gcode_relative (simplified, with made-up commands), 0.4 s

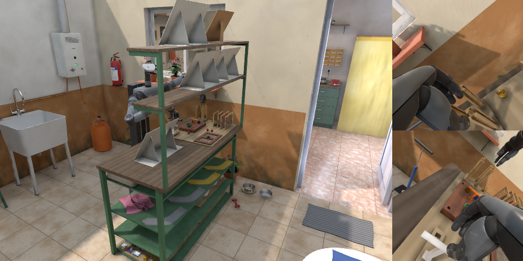R 434 -100 1061, 0 1 -100, -5 100 1, 22, tips 17 28 123, 25 66 124, 6 66 124, -13 40 66. L 471 380 1138, 1 0 -100, 5 -100 0, 32, tips 17 -23 124, 26 -71 125, 6 -71 125, -13 -40 67. Base. Camera 1817 -1952 1857, -49 80 -36, 85 52 0

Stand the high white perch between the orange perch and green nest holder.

T1 G91 G1 X-1.6 Y-10.3 Z-0.8 A0.0 B0.0 C0.0 S22.4
